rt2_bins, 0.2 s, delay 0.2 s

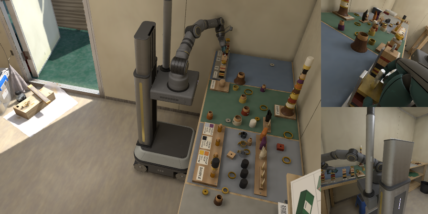R 327 404 85, 37 1 -93, 3 -100 1, 20, tips 14 16 91, 14 61 91, 6 37 54. Base. Camera 312 -1491 1318, -17 69 -70, 97 25 1

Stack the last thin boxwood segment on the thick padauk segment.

0 128 128 128 128 128 128 180 128 127 128 128 130 128 128 128 128 128 128 128
